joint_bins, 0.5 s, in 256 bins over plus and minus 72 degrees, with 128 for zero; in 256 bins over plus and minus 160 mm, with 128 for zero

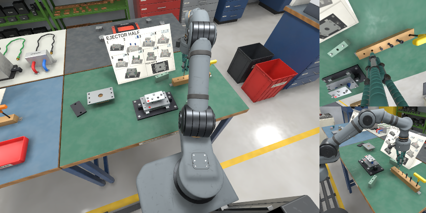R joints 18 4 49 61 -23 81 -66, 649 -231 118, 2 0 -100, 34 -94 1, 12. Torso joints 775. Base. Camera 9 146 748, 54 -18 -82, -31 -95 0

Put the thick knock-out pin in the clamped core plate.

117 129 98 171 133 112 144 16 128 128 128 128
